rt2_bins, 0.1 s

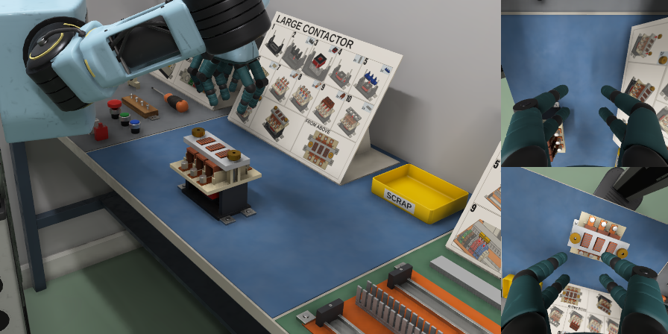R 370 -112 228, 0 0 -100, -59 81 0, 46, tips 19 -31 131, 19 31 131, -19 30 131, -19 -30 131. L 413 132 161, 0 0 -100, 96 28 0, 45, tips 19 31 131, 19 -30 131, -19 -30 131, -19 30 131. Base. Camera 9 -1178 681, 31 83 -47, 94 -34 3

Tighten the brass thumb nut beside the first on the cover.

1 128 128 128 128 128 128 151 128 128 128 128 128 128 128 128 128 128 128 128 128 128 128 128 128 128 154 128 128 128 128 128 128 128 128 128 128 128 128 128 128 128
